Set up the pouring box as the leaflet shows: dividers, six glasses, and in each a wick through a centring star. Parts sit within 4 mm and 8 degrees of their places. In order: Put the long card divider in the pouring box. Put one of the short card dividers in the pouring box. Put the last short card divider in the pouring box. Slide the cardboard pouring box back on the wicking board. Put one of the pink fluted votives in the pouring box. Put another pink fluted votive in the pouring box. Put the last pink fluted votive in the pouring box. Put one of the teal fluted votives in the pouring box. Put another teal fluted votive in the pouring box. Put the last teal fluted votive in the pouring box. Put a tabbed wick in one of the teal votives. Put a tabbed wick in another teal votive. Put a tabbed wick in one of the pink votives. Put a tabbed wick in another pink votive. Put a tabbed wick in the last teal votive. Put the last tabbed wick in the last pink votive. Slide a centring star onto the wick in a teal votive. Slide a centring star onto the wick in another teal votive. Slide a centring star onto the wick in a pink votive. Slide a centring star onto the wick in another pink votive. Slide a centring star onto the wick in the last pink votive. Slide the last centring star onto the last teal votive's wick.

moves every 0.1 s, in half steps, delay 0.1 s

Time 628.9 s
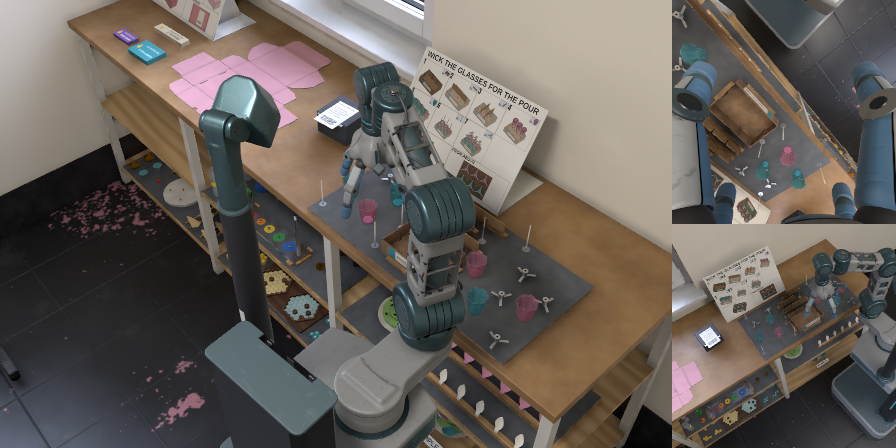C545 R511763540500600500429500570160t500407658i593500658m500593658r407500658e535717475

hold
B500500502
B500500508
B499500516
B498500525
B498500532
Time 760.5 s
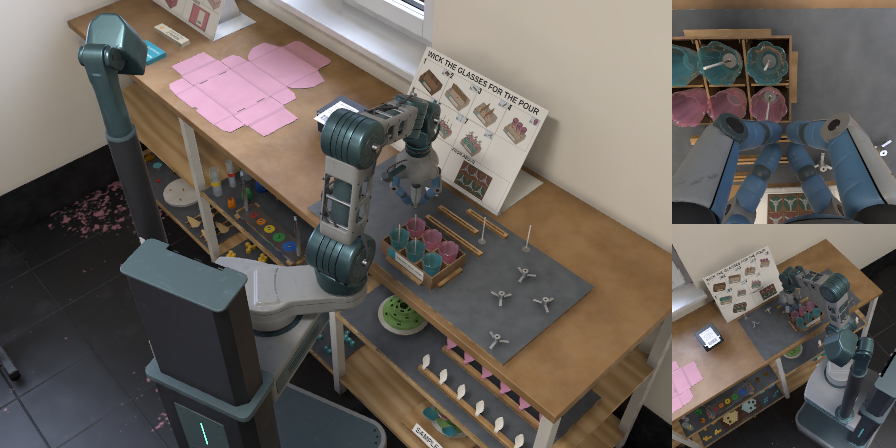C545 R536812590499600504509496600013t500484657i516500657m500517657r483500658e501719531

R494506626498500498500
R493508628498500498500
R493512630
R493514632500500498500
R493514630500500498500
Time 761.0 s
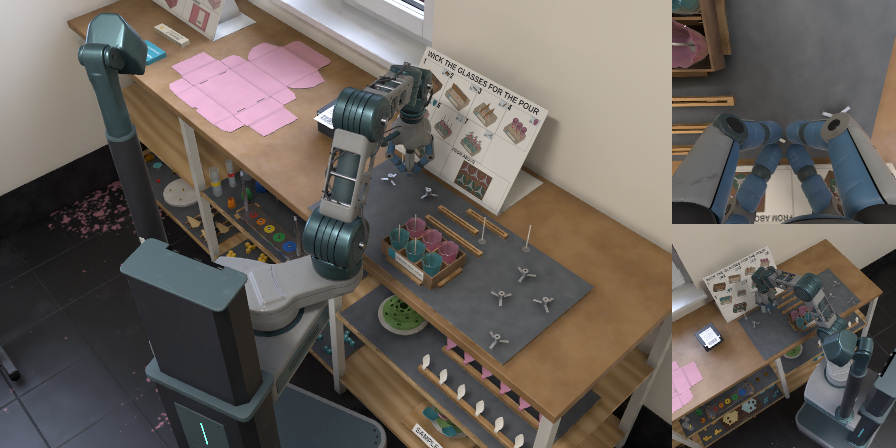C545 R535814623499600501509499600013t500484657i516500657m500517657r484500658e505728560

R493512628500500498500
R494510624500500498500
R495508602
R496506571
R500502538
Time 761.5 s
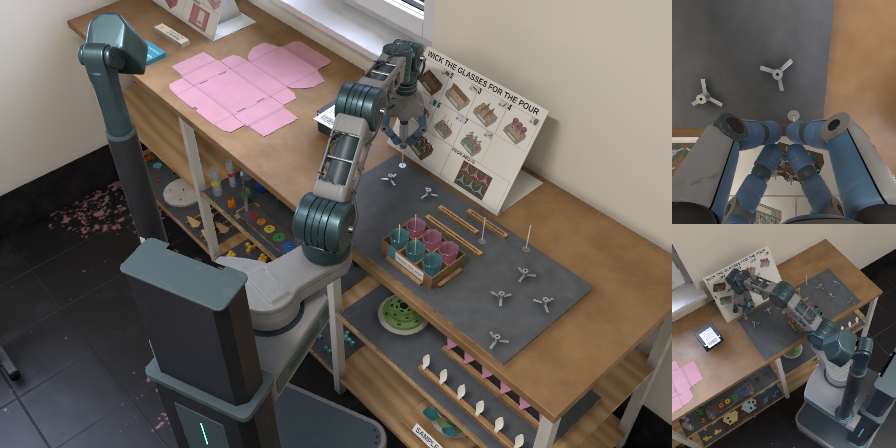C545 R534816651500600500509500600013t500484657i516500657m500517657r484500658e504743586

R502500516
R503500504500500500500
hold
hold
R500500500
hold
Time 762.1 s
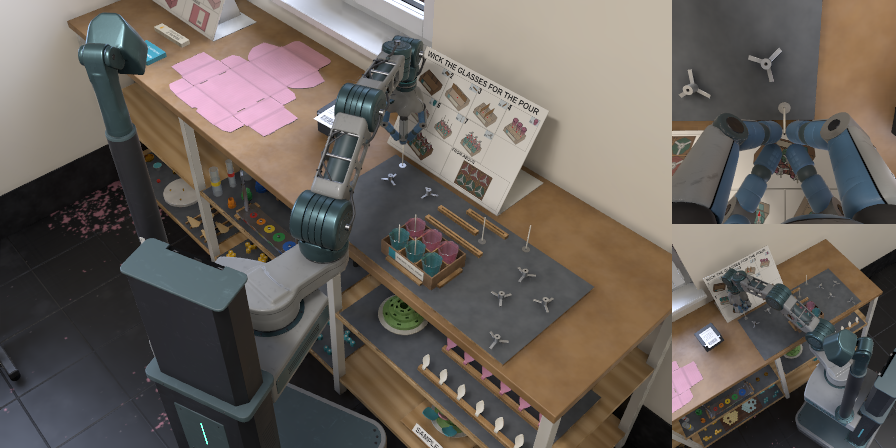C545 R534816653500600500509500600013t500484657i516500657m500517657r484500658e504745588

R498502500
R498506500
R500514500
R500526500e506510499
R500530500e506510499
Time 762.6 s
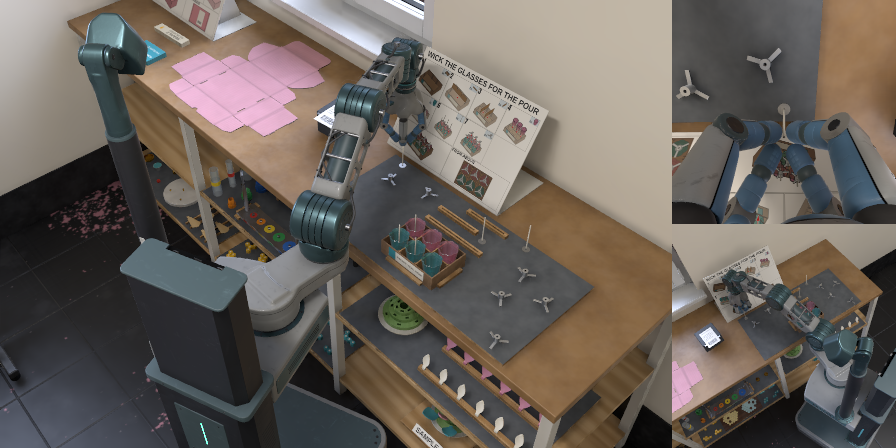C545 R534820653500600500509500600013t500484657i516500657m500517657r484500658e505746588

R500528500e504508499
R500522500
R500516500
R500508500
R500504500
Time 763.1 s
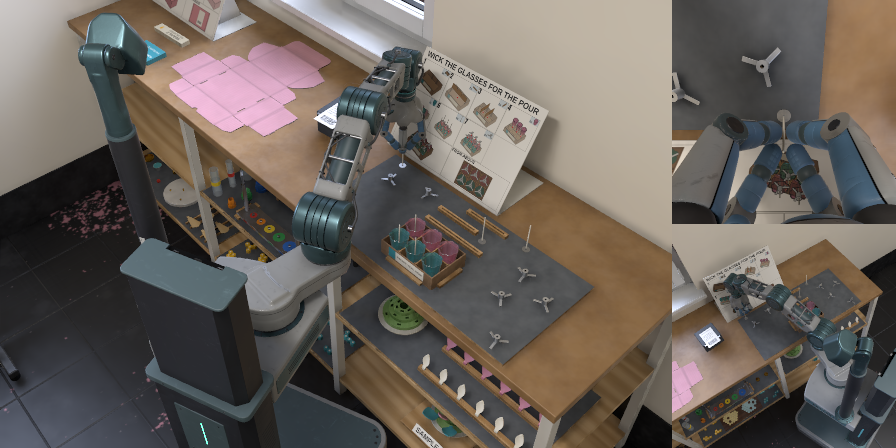C545 R534825653500600500509500600013t500484657i516500657m500517657r484500658e505748588

hold
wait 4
Rt500505500i496500500m500495500r506500500
hold
Rt500505500i495500500m500495500r506500499
Rt500505500i495500500m500495500r506500499
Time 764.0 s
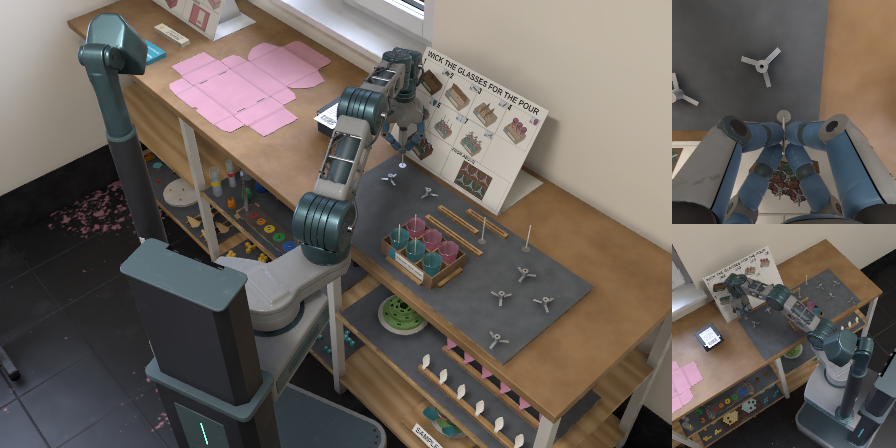C545 R534825653500600500509500600006t500488658i513500657m500513658r488500658e505748588

Rt500506500i495500500m500494500r507500499
Ri494500499m500494499
Rt500504498i496500498m500496498r505500498
Rt500507496i491500496m500491496r509500496
R500498500t500508496i489500495m500488494r511500494
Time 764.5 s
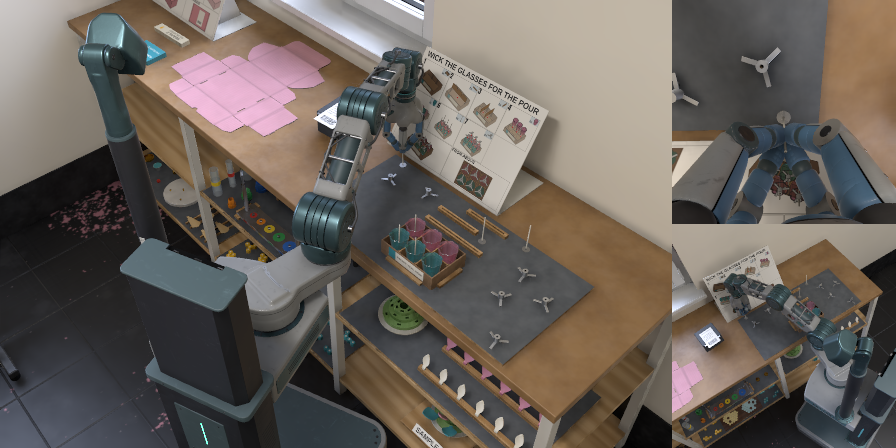C545 R534825653500600500509500600000t500492658i510500658m500510659r492500658e505748588

Rt500509496i487500494m500486493r513500493
R500494500r512500493
R500490500i488500493
R500482498
R501472494
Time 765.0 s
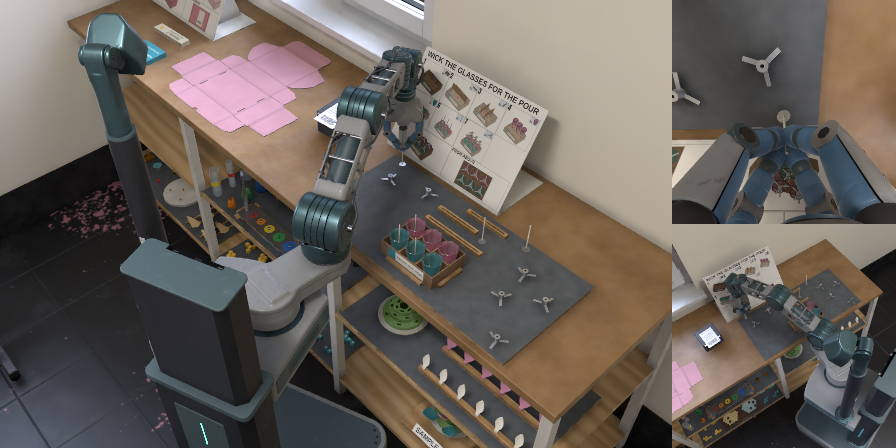C545 R534823653500600500509500600000t500493658i510500658m500509659r493500658e505747588

R504460471
R509452438
R516450405
R519452382t500508495i487500493m500485492
R521462370t500509495i486500492m500484491r513500492
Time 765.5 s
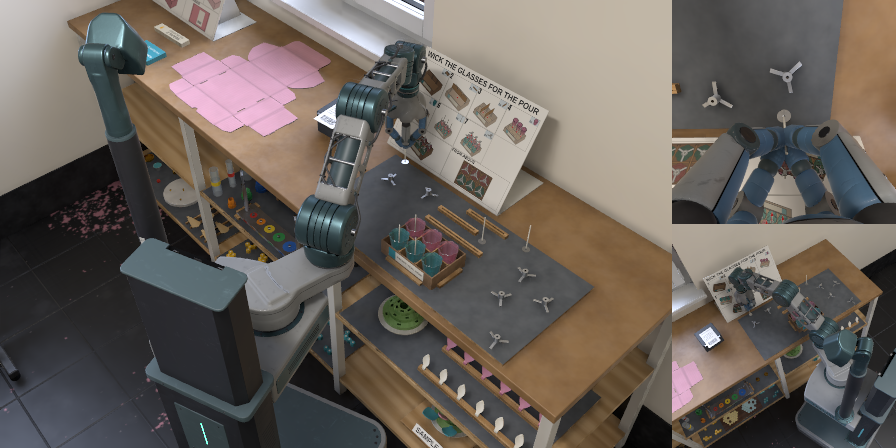C545 R536812639500600500509500600000t500493658i510500658m500509659r493500658e505733571

R518474364t500510494i484501491m500482489r515501491
R518486364i483501490
R521494366i483501490r515501491
R521498366i483501490r515501491e498472391
R521500366i483501490r515501491
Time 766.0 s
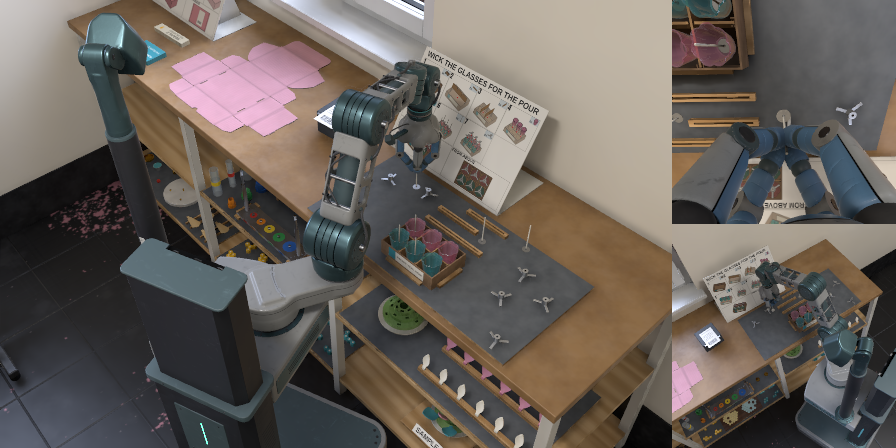C545 R541808604501600501509499600000t500493658i509500658m500509658r493500657e504722541

R521500366
R519500372
R516500392
R511500424
R506500459
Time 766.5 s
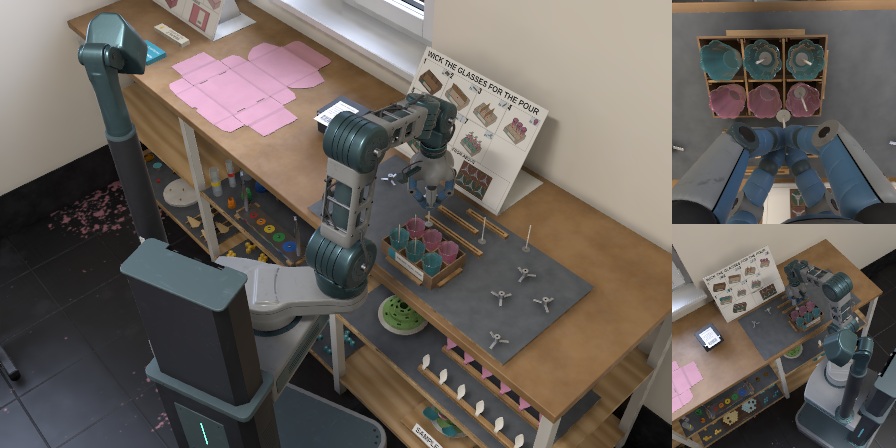C545 R545808572500600501509499600000t500493658i509500658m500509658r493500657e500718520

Rt500508496i486501492m500484491r513501493
R501500496t500507496i488501493m500486492r511501494
R500500500i488501493r511501494
Ri488501493r511501494
R500502500i488501493r511501494
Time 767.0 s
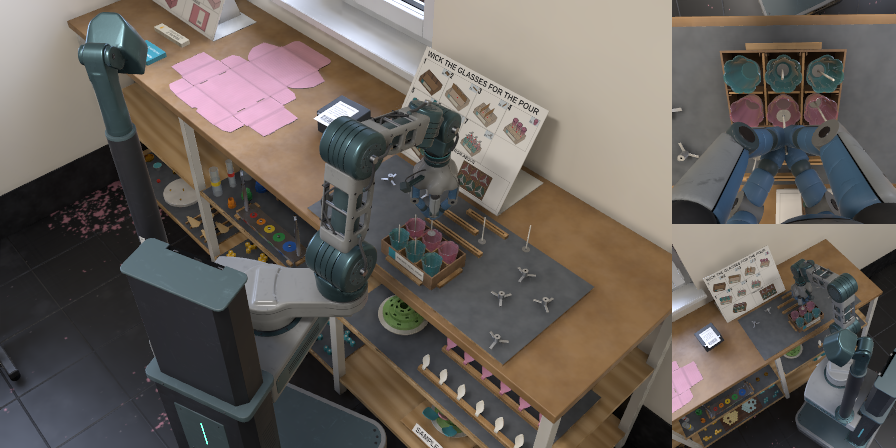C545 R546808568500600500509500600000t500493658i510500658m500509658r493500658e499718518

R500510500502500498500i488501494r511501494
R500522500504500497500i488501494r511501494
R500540500i488501494r511501494
R500552500i487501493r511501494
R500554500i487501492m500485491r512501493
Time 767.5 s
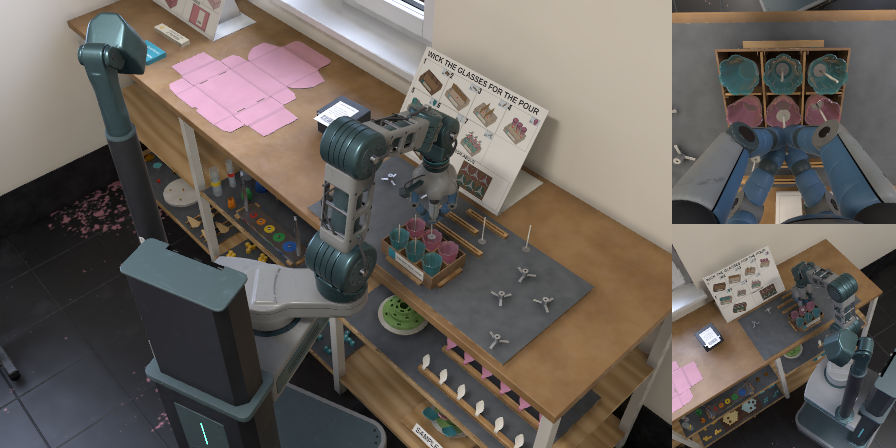C545 R546814568501600501509499600000t500493658i510500658m500509658r493500658e501718520

R500544500t500509495i485501491m500484490r513501492
R500530500i484501491m500482489r515501491
R500520500t500508496i485501492m500484491r513501492
Rt500507497i488501494m500486493r511501494
R500502500i488501493m500486492r511501494
